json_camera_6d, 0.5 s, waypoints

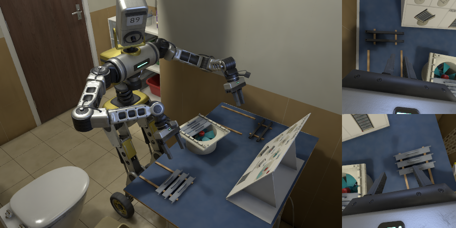R 22 161 1210, 41 88 22, -64 45 -62, 72. L 357 -58 1445, 34 92 19, -76 38 -52, 22. Base. Camera 1810, -1 -81 -58
{"right": {"position": [0.022, 0.161, 1.210], "rotation": [0.647, -0.109, -0.755, -0.643, 0.454, -0.617], "gripper": 0.072}, "left": {"position": [0.357, -0.058, 1.445], "rotation": [0.555, -0.034, -0.831, -0.760, 0.384, -0.524], "gripper": 0.022}, "base": [0.000, 0.000, 0.000]}

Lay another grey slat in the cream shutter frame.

{"right": {"position": [-0.009, 0.257, 1.209], "rotation": [0.678, -0.107, -0.727, -0.613, 0.464, -0.639], "gripper": 0.072}, "left": {"position": [0.357, -0.058, 1.445], "rotation": [0.555, -0.034, -0.831, -0.760, 0.385, -0.524], "gripper": 0.022}, "base": [0.000, 0.000, 0.000]}
